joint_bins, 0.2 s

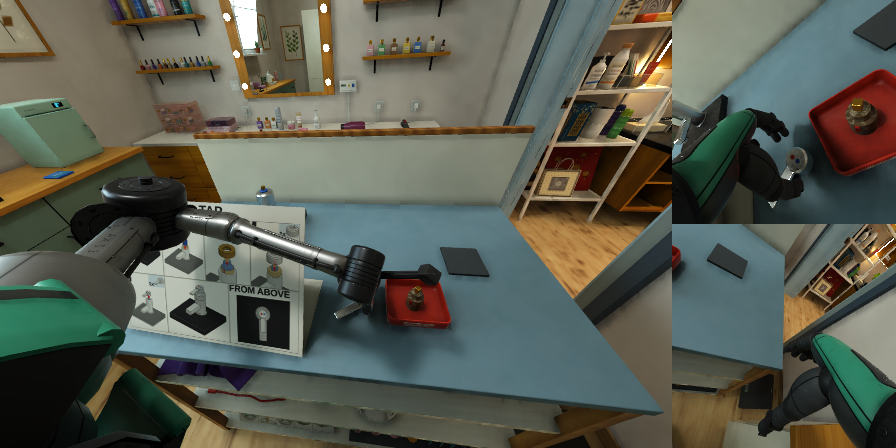R joints -3 29 24 146 37 -102 12, 380 -310 121, -1 -1 -100, 100 -1 -1, 96, tips 15 -12 123, 21 106 124, 4 106 125, -13 107 122, -28 104 102. L joints 89 50 -101 131 39 -92 110, 439 140 50, 0 -1 -100, -91 -42 0, 63, tips 15 -7 124, 24 -86 125, 7 -85 125, -10 -40 66, -22 -39 59. Torso joints 271. Base. Head 27 32. Camera 150 41 488, 69 38 -62, 45 -89 -5

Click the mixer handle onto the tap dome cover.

128 128 128 128 128 128 128 255 128 128 128 128 128 128 128 128 128 128 128 128 128 128 128 124 126 125 125 122 128 129 138 128 123 128 127 132 128 128 132 128 128 128 128 128 128 128 128 128 128 128 128 128
